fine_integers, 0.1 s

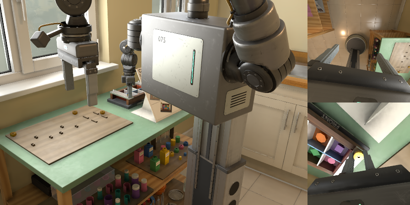R -161 -694 80, 0 0 -100, 44 90 0, 26. L 457 34 452, 0 0 -100, 0 -100 0, 110. Base. Camera 716 633 693, -58 -72 -38, -79 62 2
-16129,-69390,7990,-7117,-30597,-48,2643,45656,3388,45199,-31410,-1,15,11000,0,0,0

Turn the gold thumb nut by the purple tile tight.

-16206,-69356,7967,-7004,-30612,-56,4143,45614,3400,45219,-31414,-2,7,11000,0,1,-2
